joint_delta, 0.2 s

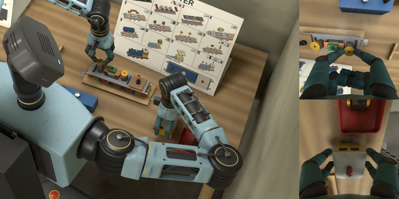R joints 74 67 -89 125 77 -83 -131, 382 -238 42, 0 0 -100, -99 -16 0, 78, tips 18 -47 131, 19 47 131, -19 47 131, -19 -47 131. L joints 120 20 -126 101 -65 61 169, 449 66 109, 0 -2 -100, -23 97 -2, 18, tips 19 17 131, 19 -17 133, -19 19 81, -19 -12 104. Torso joints 676. Base. Camera -388 -540 1459, 48 24 -84, 52 -85 6

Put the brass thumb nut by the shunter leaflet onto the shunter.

R497500498500495504501501t500500500i500500500m500500500r500500500 L495500497499500495508486t500489496i500517494m500502504r500491487 B500500500
